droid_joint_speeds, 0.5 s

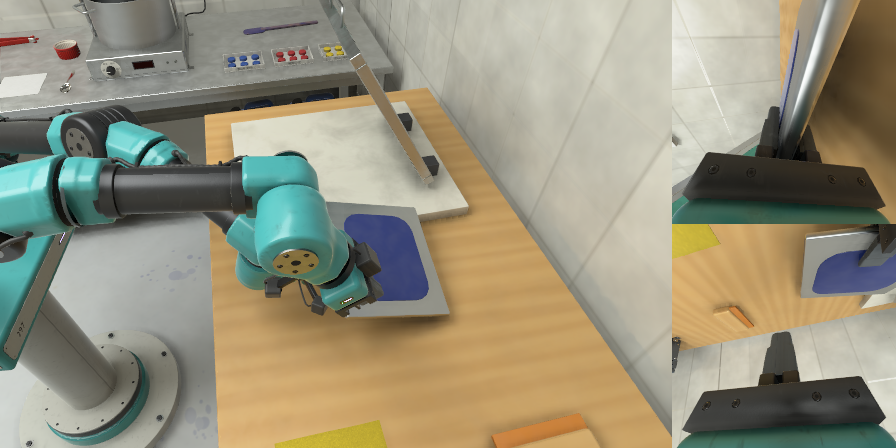R joints -1 49 46 -14 54 -7, 872 -345 246, 51 11 -85, -14 99 5, 0. L joints -31 78 42 74 -44 1, 878 -171 96, 96 13 -25, -27 14 -95, 15. Camera 798 -706 784, 5 68 -73, 100 -8 0

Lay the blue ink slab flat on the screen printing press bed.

[0.00, 0.00, 0.00, 0.00, 0.00, 0.00, 1.00, 0.09, -0.23, 0.46, -0.30, -0.03, 0.39, 1.00]
